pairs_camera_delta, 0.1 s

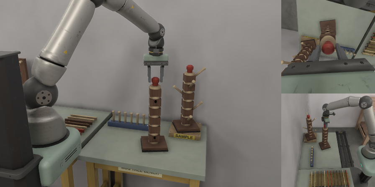R 70 -66 1177, 0 95 32, -100 1 -3, 45. Base. Camera 1391, 1 -95 -32

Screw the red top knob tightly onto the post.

position x=+0 y=+0 z=+0 rotation rx=+0.1 ry=-15.2 rz=-5.1 | base forward=+0 left=+0 turn_left=+0.0
